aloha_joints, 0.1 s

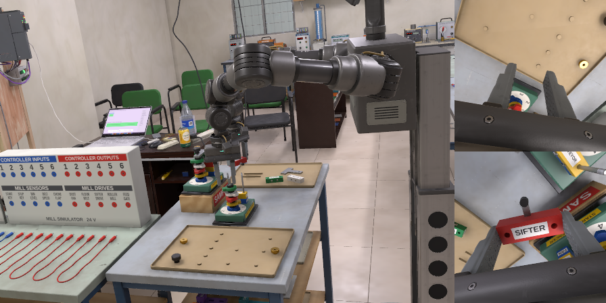R joints 96 11 -113 80 -69 9 17, 578 -125 178, 0 0 -100, 62 78 0, 75. L joints 107 28 -122 97 -65 12 76, 550 250 227, 0 0 -100, 99 16 0, 36. Torso joints 828. Base. Camera 230 1700 746, 20 -94 -27, -98 -17 -12
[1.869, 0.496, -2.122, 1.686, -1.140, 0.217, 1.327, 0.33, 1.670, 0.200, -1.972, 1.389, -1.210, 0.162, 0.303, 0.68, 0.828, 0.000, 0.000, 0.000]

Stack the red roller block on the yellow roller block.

[1.870, 0.496, -2.121, 1.687, -1.140, 0.217, 1.328, 0.33, 1.701, 0.127, -1.969, 1.359, -1.222, 0.204, 0.635, 0.53, 0.828, 0.000, 0.000, 0.000]
